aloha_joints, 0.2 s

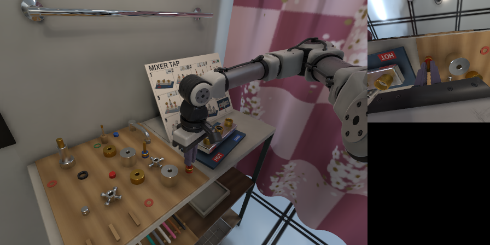R joints 51 93 -101 134 85 -81 66, 565 88 56, -1 0 -100, -30 95 0, 10. Torso joints 652. Base. Camera 232 351 451, 70 -49 -53, -54 -84 5
[0.894, 1.615, -1.759, 2.347, 1.481, -1.412, 1.150, 0.09, 0.652, 0.000, 0.000, 0.000]

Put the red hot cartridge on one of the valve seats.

[0.894, 1.615, -1.759, 2.347, 1.482, -1.412, 1.150, 0.00, 0.652, 0.000, 0.000, 0.000]
